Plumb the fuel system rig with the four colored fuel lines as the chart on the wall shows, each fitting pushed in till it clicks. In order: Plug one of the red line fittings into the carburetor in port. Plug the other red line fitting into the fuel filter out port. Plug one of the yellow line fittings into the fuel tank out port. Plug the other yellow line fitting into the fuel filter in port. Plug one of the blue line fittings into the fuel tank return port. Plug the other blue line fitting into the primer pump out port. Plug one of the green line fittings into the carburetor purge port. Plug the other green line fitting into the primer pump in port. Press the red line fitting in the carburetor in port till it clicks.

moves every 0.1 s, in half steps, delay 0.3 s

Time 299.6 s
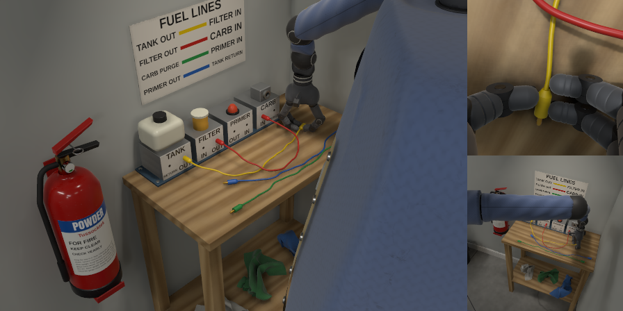C535 R545731612500600500410500543010t500481659i515513660m485514660e596580535

Ri500495500
Ri500495500
Ri500495500
Rt500505498i500498498m500498499
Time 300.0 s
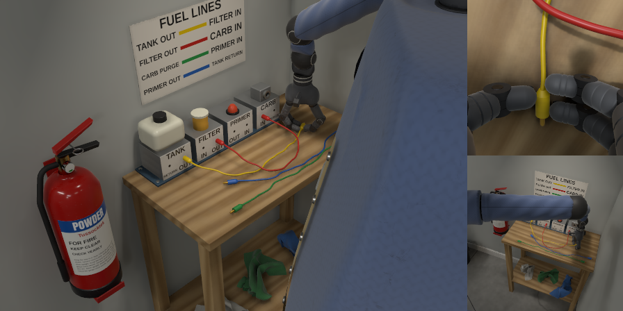C535 R545731612500600500410500543010t500480659i515509660m485516660e596580535

Rt500512494i500493495m500492496
Rt500518490i500488492m500487493
Rt500518490i500486492m500486493
Ri500486492m500486493
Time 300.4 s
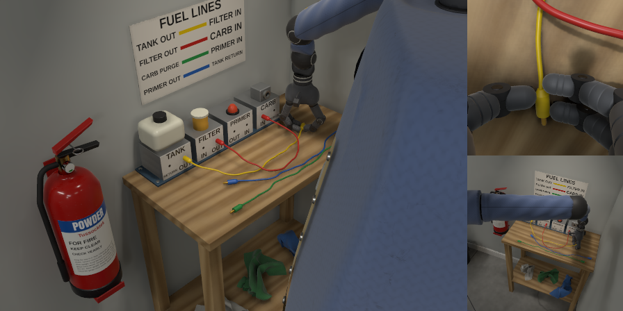C535 R545731612500600500410500543008t500480658i515507660m485516660e596580535

Ri500486492
Rt500515492
hold
R501486497
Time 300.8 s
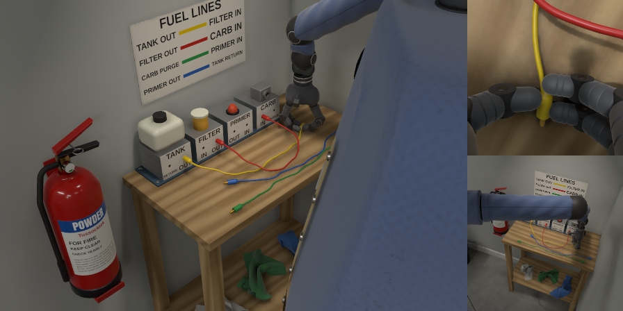C535 R545731612500600500410500543003t500485657i515506659m485515659e596580535

R501474497
R502464499500496500500t500513493i500487493m500487494
R502458499499492498500t500510495i500489494m500489495
R500448496500486496500
R497438495500480496500m500488494
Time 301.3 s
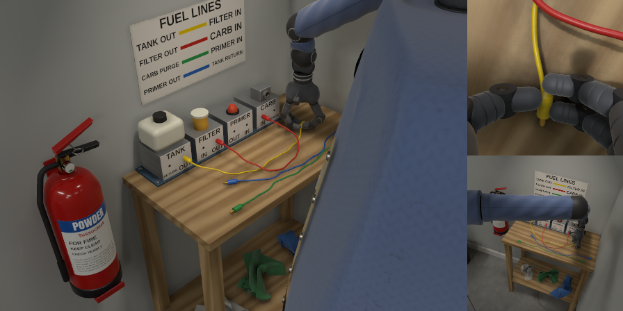C535 R545729612500600500410500543002t500486657i515506660m485515660e597579535

R487438487500476496500t500513493i500487492m500487494
R474444474498472494500t500514492i500486491m500486493
R449460457500468493500t500516491i500484490m500484492
R433476443500464493500
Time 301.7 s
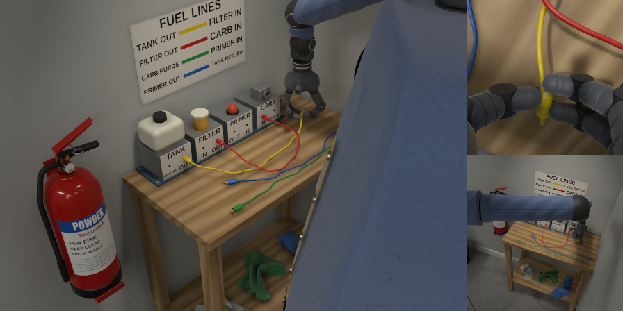C535 R545717611502600501405502532003t500485657i515507661m485515660e601577534

R416486430501458490500
R406490422501454490500
R402492415500452488500
R407492417498452489500e436508519
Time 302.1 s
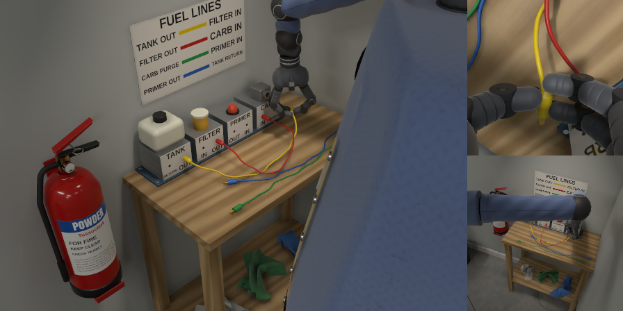C535 R534710602506600502401506508002t500486657i515506661m485514660e602575533

R405494418499452491500e435506517
R407492419499452491500e428506517
R405492418499452491500
R405492421501452490500
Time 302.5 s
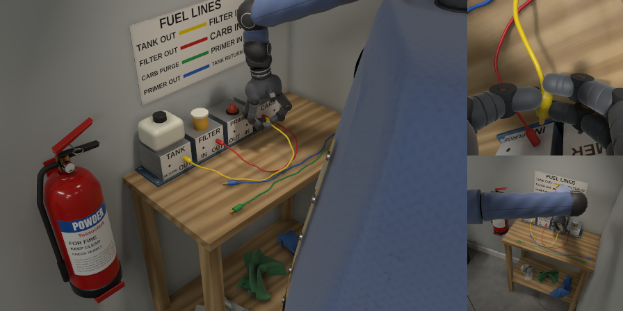C535 R514709585513599506405514474002t500486657i515506661m485514660e593577536

R410494422501454490500
R415494429499458491500
R428506446498466494500
R438520466500476496500
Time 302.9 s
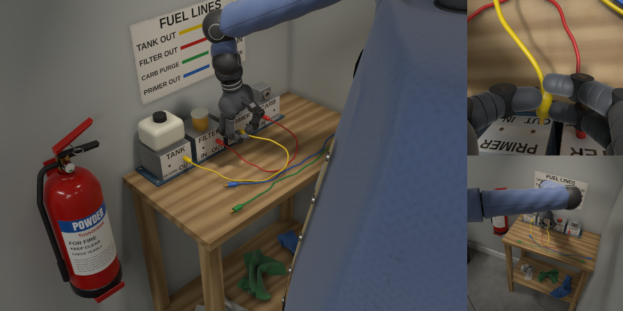C535 R495709569516598512421521443002t500486657i515506661m485514661e579578539

R453534489501488497500e433514502
R462544507
R474540514
R486530511
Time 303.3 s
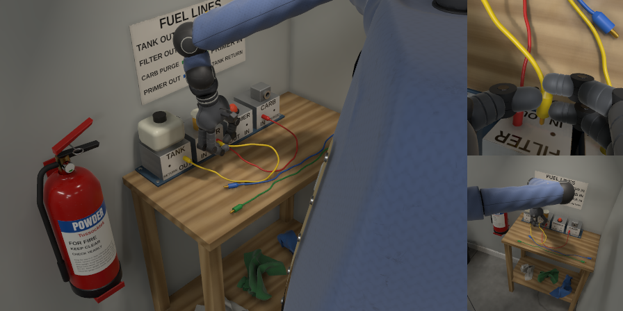C535 R481711560518597516435524428002t500486657i515506661m485514661e564581540

R494510506
R499500498
hold
R502496496500498500500
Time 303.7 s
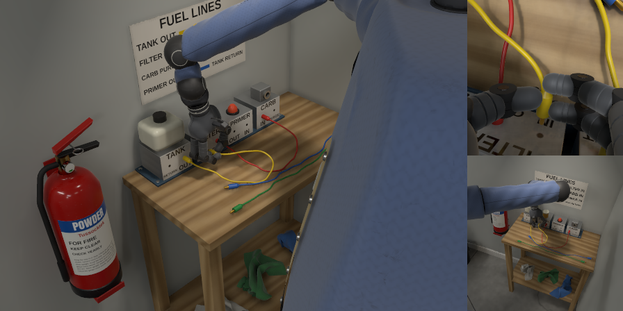C535 R475720562518597516436524427002t500486657i515506661m485514661e554583540

hold
R502498499500500500500
hold
R501496497
